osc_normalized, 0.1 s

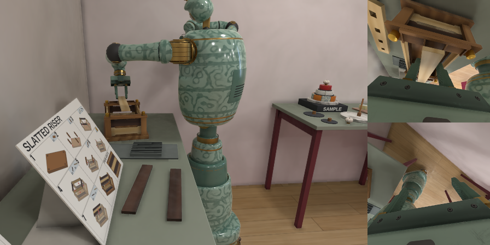R 361 -343 372, 0 -1 -100, -1 -100 1, 110. L 457 223 167, -40 34 -85, -64 -77 0, 41. Base. Camera -615 1232 485, 51 -80 -31, -84 -55 4

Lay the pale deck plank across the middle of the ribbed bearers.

[0.000, 0.000, 0.000, 0.000, 0.000, 0.000, -1.00, -0.005, 0.000, -0.023, 0.010, 0.004, -0.014, 0.43, 0.000, 0.000, 0.000]
